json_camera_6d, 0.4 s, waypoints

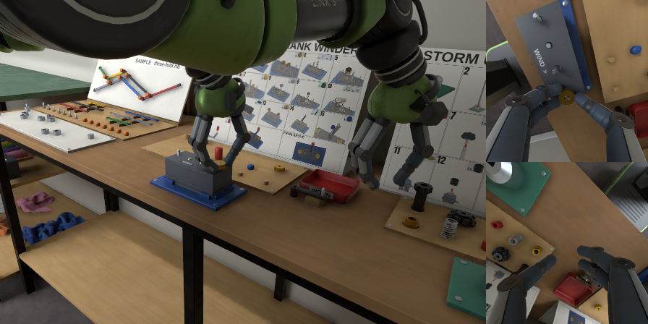R 213 21 496, -5 93 37, -99 2 -16, 31, tips 0 -25 145, 12 23 146, -12 23 146. L -44 -2 614, -5 93 37, 86 -15 49, 18, tips 0 19 144, 12 -16 145, -12 -16 146. Base. Camera 302, 5 -93 -37
{"right": {"position": [0.213, 0.021, 0.496], "rotation": [0.154, 0.377, -0.913, -0.987, 0.015, -0.160], "gripper": 0.031, "thumb": [0.000, -0.025, 0.145], "index": [0.012, 0.023, 0.146], "middle": [-0.012, 0.023, 0.146]}, "left": {"position": [-0.044, -0.002, 0.614], "rotation": [-0.509, -0.341, 0.791, 0.859, -0.145, 0.490], "gripper": 0.018, "thumb": [0.000, 0.019, 0.144], "index": [0.012, -0.016, 0.145], "middle": [-0.012, -0.016, 0.146]}, "base": [0.000, 0.000, 0.000]}

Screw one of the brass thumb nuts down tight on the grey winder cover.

{"right": {"position": [0.213, 0.021, 0.496], "rotation": [0.154, 0.377, -0.913, -0.987, 0.015, -0.160], "gripper": 0.031, "thumb": [0.000, -0.025, 0.145], "index": [0.012, 0.023, 0.146], "middle": [-0.012, 0.023, 0.146]}, "left": {"position": [-0.045, -0.003, 0.614], "rotation": [-0.995, -0.082, 0.063, 0.089, -0.362, 0.928], "gripper": 0.017, "thumb": [0.000, 0.018, 0.143], "index": [0.012, -0.016, 0.145], "middle": [-0.012, -0.016, 0.146]}, "base": [0.000, 0.000, 0.000]}
